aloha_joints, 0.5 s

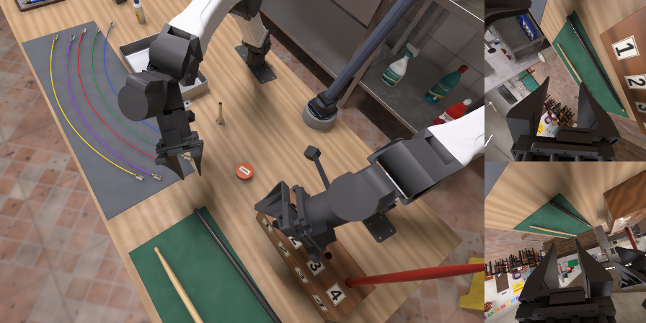R joints 34 35 65 43 58 -25, 454 62 932, 12 73 -67, -95 27 13, 36. L joints 1 -28 125 34 81 50, 364 232 988, 73 -18 -66, -42 65 -64, 55. Camera 509 314 1471, -28 -37 -88, -87 48 8
[0.022, -0.483, 2.183, 0.602, 1.406, 0.867, 0.73, 0.600, 0.614, 1.128, 0.751, 1.004, -0.439, 0.48]

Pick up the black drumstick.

[0.037, -0.484, 2.168, 0.617, 1.431, 0.970, 0.73, 0.719, 0.776, 0.943, 0.786, 1.078, -0.702, 0.48]
